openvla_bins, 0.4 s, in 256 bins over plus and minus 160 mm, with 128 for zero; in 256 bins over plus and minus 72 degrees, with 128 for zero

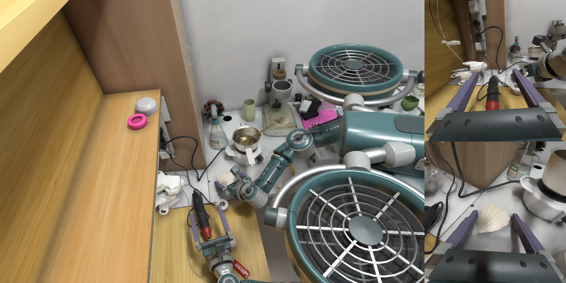R 58 147 1037, -35 -12 93, 87 -42 27, 80. L -20 231 843, -27 -66 70, 95 -28 11, 80. Camera 852, -12 -70 -70

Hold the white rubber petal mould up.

128 127 127 128 128 128 236 128 128 128 128 128 128 255
